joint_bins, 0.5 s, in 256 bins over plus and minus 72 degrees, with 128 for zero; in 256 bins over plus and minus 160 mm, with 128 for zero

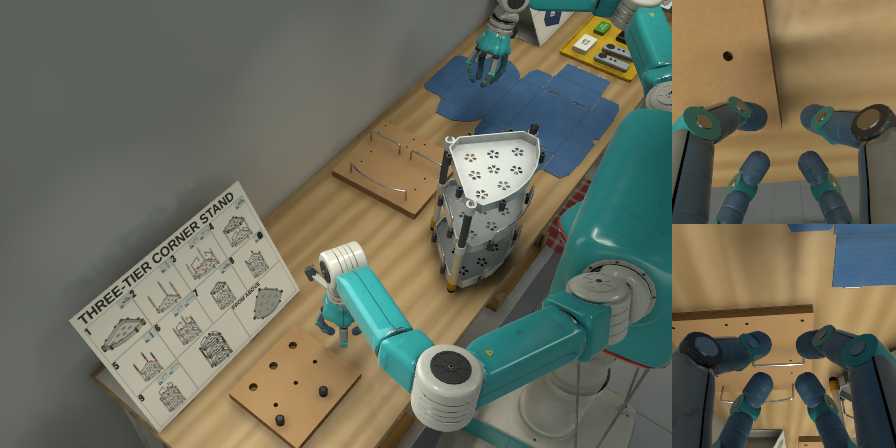R joints 74 82 -62 97 111 -81 -91, 476 -350 196, 7 30 -95, -56 80 21, 26, tips 0 -20 123, 19 0 123, 0 20 123, -19 0 123. L joints 76 83 -76 103 -83 81 -25, 447 406 119, -1 1 -100, 49 -87 -1, 32, tips 0 23 123, 23 0 123, 0 -22 123, -22 0 123. Torso joints 402. Camera 125 997 1268, 31 -55 -77, -87 -49 0

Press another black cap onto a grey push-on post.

128 128 128 128 128 128 128 52 128 128 128 128 128 128 128 128 128 128 128 128 128 128 128 128 128 128 128 64 128 128 128 128 128 128 128 128 128 128 128 128 128
